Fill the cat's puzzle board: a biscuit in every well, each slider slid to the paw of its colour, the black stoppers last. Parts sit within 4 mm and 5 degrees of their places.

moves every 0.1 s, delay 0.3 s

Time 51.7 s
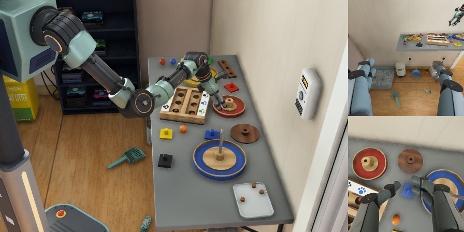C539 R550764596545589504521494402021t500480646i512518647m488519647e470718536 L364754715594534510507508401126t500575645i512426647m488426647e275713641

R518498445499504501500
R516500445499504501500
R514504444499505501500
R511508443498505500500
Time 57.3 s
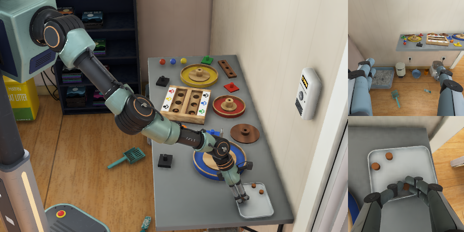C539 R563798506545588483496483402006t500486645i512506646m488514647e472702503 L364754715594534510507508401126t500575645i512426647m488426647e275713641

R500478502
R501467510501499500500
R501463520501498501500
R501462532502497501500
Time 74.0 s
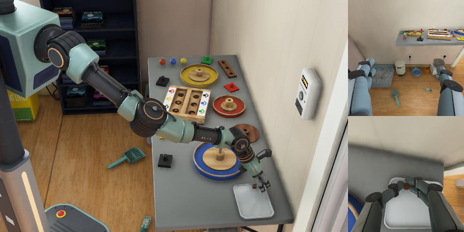C539 R581791516548588496523483404006t500487646i512506646m488514648e481708507 L364769715594534510507508401126t500575645i512426647m488426647e275728641

R487478554503499501500
R486482554503499501500
R485485553503499501500
R484487554502499501500
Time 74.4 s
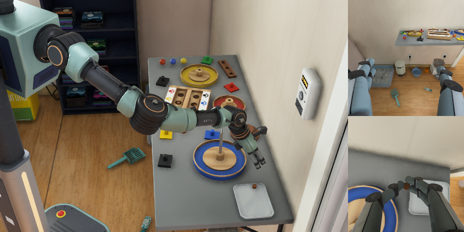C539 R578779534547588499525486404006t500487646i512506646m488514648e482701503 L364769715594534510507508401126t500575645i512426647m488426647e275728641

R483488556502499501500
R482491557502499501500
R480493556502499500500
R478496556502499500500
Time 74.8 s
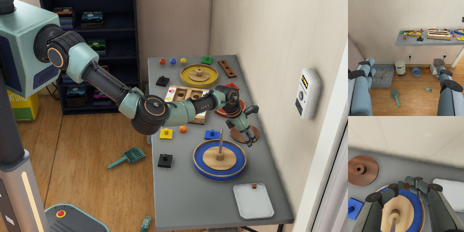C539 R572773557545589503526490404006t500487646i512506646m488514648e482707508 L364769715594534510507508401126t500575645i512426647m488426647e275728641

R477497554502499499500
R476500553
R476502552
R475503553
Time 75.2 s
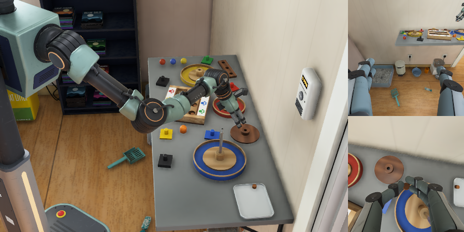C539 R565770580545589506528492404006t500487646i512507646m488514648e480719522 L364769715594534510507508401126t500575645i512426647m488426647e275728641

R474504553500499499500
R473505552
R472507552499500499500
R472508552499500499500
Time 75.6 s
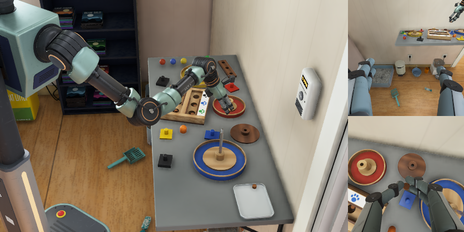C539 R555771603545589507528493404006t500487646i512507646m488514648e475729541 L364769715594534510507508401126t500575645i512426647m488426647e275728641

R472508551499500499500
R472509550498500499500
R473511549498500499500
R477512543498500499500
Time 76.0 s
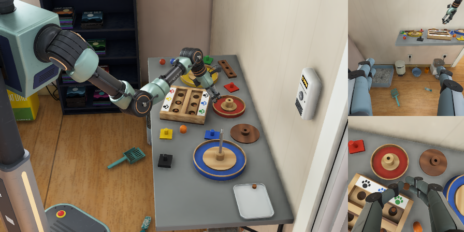C539 R545774624546588506528492404006t500487646i512507646m488514648e466733561 L364769715594534510507508401126t500575645i512426647m488426647e275728641

R479513538499500499500
R483514530
R487514521500500499500
R493513512
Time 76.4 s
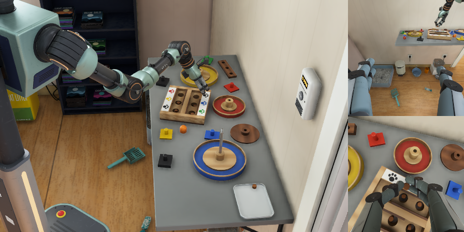C539 R534778645547588503528488405006t500487646i512507646m488514648e457731580 L364769715594534510507508401126t500575645i512426647m488426647e275728641

R496511506500500500500
R499507501
hold
hold
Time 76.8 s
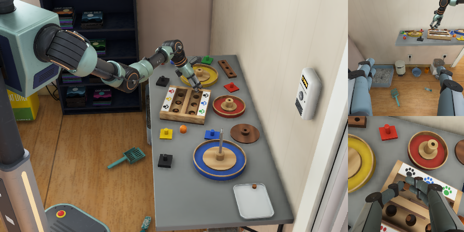C539 R529784655548587502528487405006t500487646i512506646m488514648e454726589 L364769715594534510507508401126t500575645i512426647m488426647e274728641

hold
hold
hold
hold
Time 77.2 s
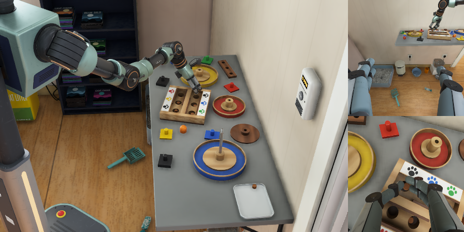C539 R529786656548588502528487405006t500487646i512507646m488514648e454725590 L364769715594534510507508401126t500575645i512426647m488426647e274728641

R501499498
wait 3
R499506498
R499512499
R499513499
R500508499500500500500
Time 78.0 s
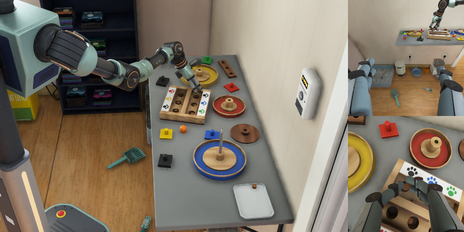C539 R529786656548588502528487405006t500487646i512507646m488514648e455725590 L364769715594534510507508401126t500575645i512426647m488426647e275728641

hold
hold
hold
R499500498
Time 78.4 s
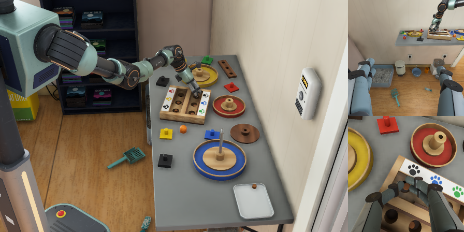C539 R529791656548588502528487405006t500487646i512507646m488514648e455724590 L364769715594534510507508401126t500575645i512426647m488426647e275728641

hold
R499500499
hold
hold
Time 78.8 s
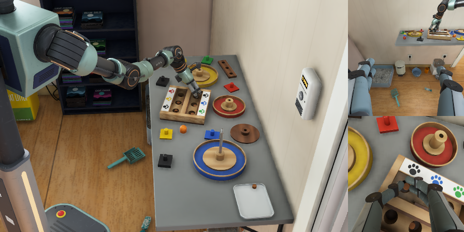C539 R529792655548588502528487405006t500487646i512507646m488514648e455724590 L364769715594534510507508401126t500575645i512426647m488426647e275728641

R500499498
hold
Rt500503499m500496499
Rt500501500m500499500
Rt500499500i500501500m500501500
Rt500498500i500503500m500502500
Rt500496499i500504500m500503499
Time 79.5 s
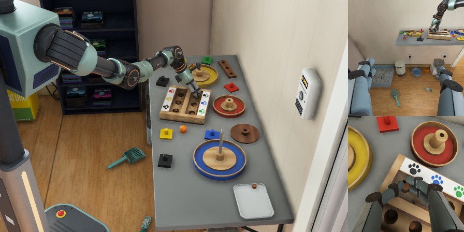C539 R529792656548588502528487405006t500487646i512507646m488514648e455724590 L364769715594534510507508401126t500575645i512426647m488426647e275728641

Rt500496499i500505500m500504499
Rt500495499i500509500
Rt500497500m500502500
hold
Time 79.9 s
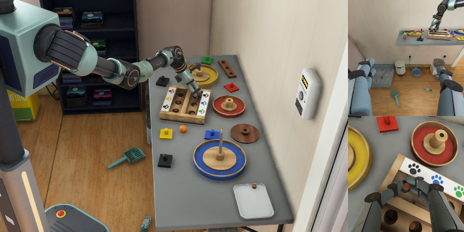C539 R529792656548588502528487405010t500485646i512509646m488516648e455724590 L364769715594534510507508401126t500575645i512426647m488426647e275728641

Rm500499499
hold
Ri500501501
hold
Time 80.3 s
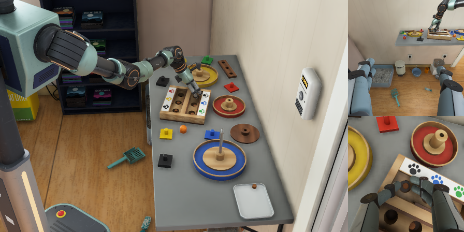C539 R529792656548588502528487405020t500481645i512517646m488519647e455724590 L364769715594534510507508401126t500575645i512426647m488426647e275728641

hold
hold
hold
R500498499
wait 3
R500489498
R501479495
R506472487501501500500
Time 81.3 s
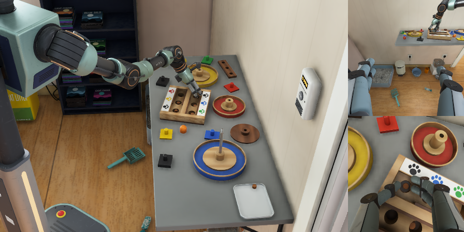C539 R529791656548588502528487405020t500481646i512518647m488518646e455724591 L364769715594534510507508401126t500575645i512426647m488426647e275728641

R511471476502502501500
R518472464503502501500
R522476454503502501500
R524482450503503501500
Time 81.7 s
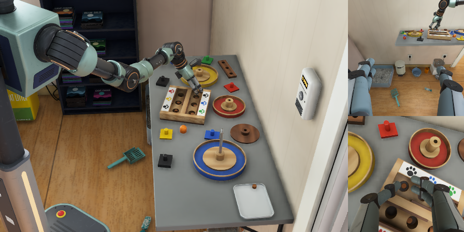C539 R529785654548588502528487405020t500481646i512518647m488518646e455727588 L364769715594534510507508401126t500575645i512426647m488426647e275728641

R526484449503503502500
R525487449503503502500
R524489449503503502500
R525491448502504502500
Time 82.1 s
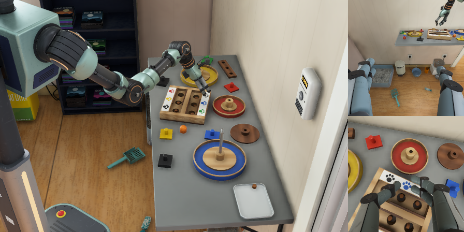C539 R537775637547588505525492403020t500481646i512518647m488518646e460733573 L364769715594534509507508401126t500575645i512426647m488426647e275728641

R525491448502504502500
R524492448502504501500
R524493447502504501500
R523495448501504502500
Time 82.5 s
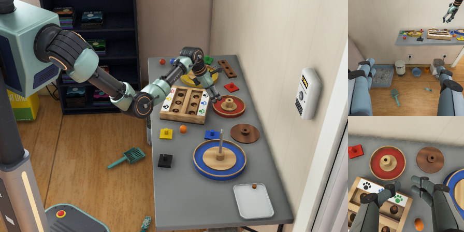C539 R547771617545589506520496402020t500481646i512518647m488518646e469733554 L364769715594534509507508401126t500575645i512426647m488426647e275728641

R522495447500504502500
R520498448499504501500
R520499446499505501500
R518502447498505501500
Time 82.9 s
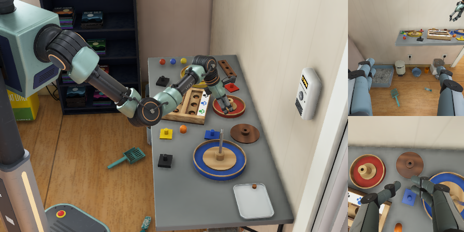C539 R557768595543590506515499401020t500481646i512518647m488518646e477726534 L364769715594534510507508401126t500575645i512426647m488426647e275728641

R517504446498505500500
R515508447497505500500
R514510445496506500500
R512513446495506500500
